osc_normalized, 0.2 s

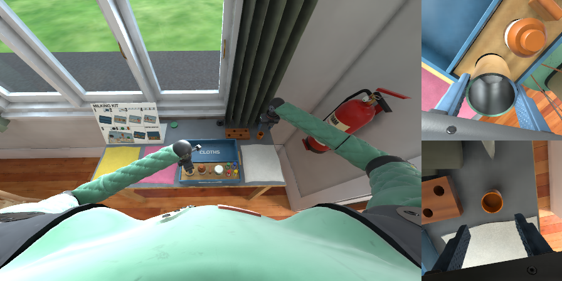R 718 -369 132, 0 1 -100, 2 -100 -1, 63. L 440 128 130, 0 0 -100, -90 -43 0, 60. Base. Head 0 57. Camera 131 -2 901, 54 0 -84, 0 -100 0

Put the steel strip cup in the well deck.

[0.000, 0.000, 0.000, 0.000, 0.000, 0.000, -0.15, 0.005, 0.008, -0.027, 0.000, 0.000, 0.000, 0.05, 0.000, 0.000, 0.000, 0.000, 0.000]
